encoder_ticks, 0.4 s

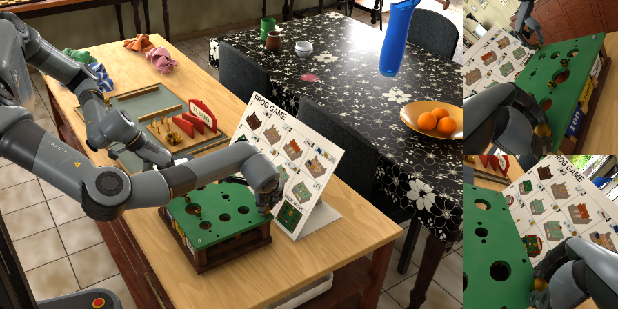R joints 44 43 -41 67 81 -56 -37, 681 -246 132, -1 -1 -100, 63 78 -2, 17, tips 17 31 123, 25 64 124, 6 64 124, -13 41 60. L joints 34 31 -77 116 4 -77 72, 427 -53 131, 1 0 -100, -94 33 -1, 16, tips 17 -31 123, 25 -65 124, 6 -63 124, -13 -40 61. Torso joints 768. Base. Camera 326 -1125 983, 23 78 -58, 96 -29 -1
2549,2541,1583,2805,2972,1414,1622,17,17,31,123,25,64,124,6,64,124,-13,41,60,2430,2406,1177,3373,2088,1172,2863,16,17,-31,123,25,-65,124,6,-63,124,-13,-40,61,768,0,0,2048

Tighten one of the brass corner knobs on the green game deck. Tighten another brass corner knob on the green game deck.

2411,2484,1643,2967,2436,1420,2344,2,19,52,115,24,53,121,6,52,119,-13,42,57,2573,2550,1127,3395,2399,1510,2445,2,18,-48,118,24,-54,121,6,-53,120,-13,-41,57,768,0,0,2048
